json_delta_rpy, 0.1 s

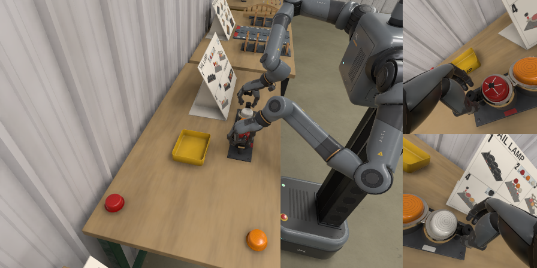R 477 -51 74, 1 0 -100, 98 -20 0, 39, tips 17 19 124, 26 74 124, 6 74 124, -13 41 67. L 476 222 74, 0 1 -100, -99 -15 0, 38, tips 17 -19 124, 26 -74 124, 6 -74 125, -13 -40 66. Base. Camera 487 961 767, 15 -72 -68, -97 -23 3

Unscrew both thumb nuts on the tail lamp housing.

{"right": {"position": {"x": 2.7, "y": -2.8, "z": -0.1}, "grip": 0.41}, "left": {"position": {"x": 3.7, "y": -2.3, "z": 1.1}}}
